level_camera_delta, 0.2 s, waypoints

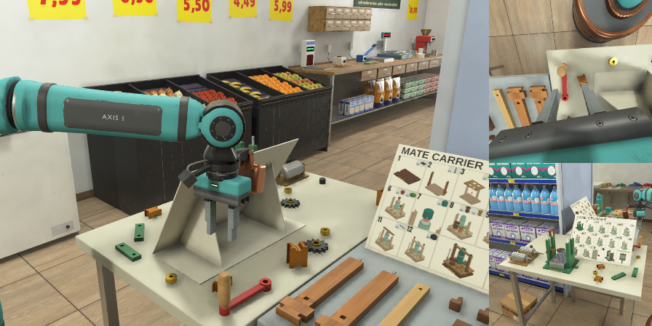R -47 405 779, -2 100 -3, -83 0 55, 42. Base. Camera 1401, 0 31 95, 100 0 0

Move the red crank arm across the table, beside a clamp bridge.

R534569511502515498500 B500500500
